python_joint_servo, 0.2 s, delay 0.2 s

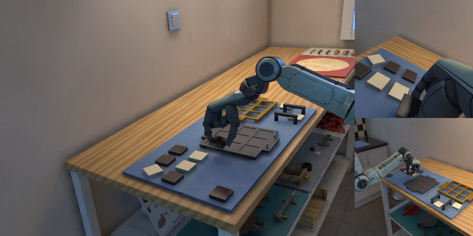R joints 1 3 106 15 -69 1, 604 77 78, 4 25 -97, 100 5 6, 27, tips 20 22 149, 20 85 150, 8 53 79, -13 50 71. Torso joints 781. Camera 101 884 559, 58 -71 -39, -79 -60 -9
arm.servo_j([0.012, 0.051, 1.856, 0.254, -1.209, 0.013])
arm.gripper.move(0.027)
arm.move_thumb(0.020, 0.022, 0.149)
arm.move_index(0.020, 0.085, 0.150)
arm.move_middle(0.008, 0.053, 0.079)
arm.move_ring(-0.013, 0.050, 0.071)
torso.move(0.781)

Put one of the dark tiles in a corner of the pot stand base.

arm.servo_j([0.090, 0.124, 1.754, 0.250, -1.123, -0.128])
arm.gripper.move(0.012)
arm.move_thumb(0.020, 0.030, 0.148)
arm.move_index(0.021, 0.079, 0.149)
arm.move_middle(0.008, 0.053, 0.078)
arm.move_ring(-0.013, 0.050, 0.070)
